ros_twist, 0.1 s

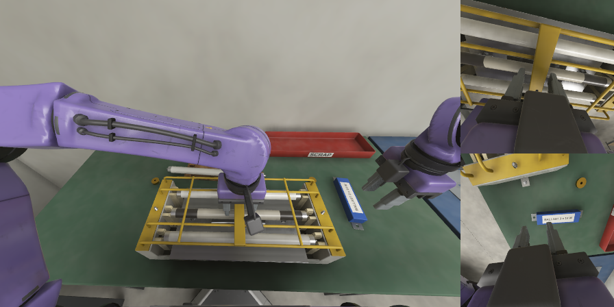R 319 -354 149, 0 0 -100, 100 -2 0, 38. L 307 -23 105, 0 0 -100, -2 -100 0, 50. Base. Head 0 46. Camera 131 -1 490, 70 0 -72, 0 -100 0

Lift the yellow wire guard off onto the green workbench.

right_twist: {linear: {x: 0.000, y: 0.000, z: 0.000}, angular: {x: 0.00, y: 0.00, z: 0.00}}
right_gripper: {position: 0.038}
left_twist: {linear: {x: -0.008, y: 0.002, z: 0.000}, angular: {x: 0.00, y: 0.00, z: 0.00}}
left_gripper: {position: 0.010}
cmd_vel: {linear: {x: 0.000, y: 0.000}, angular: {z: 0.00}}
head: {pan: 0.00, tilt: 0.00}
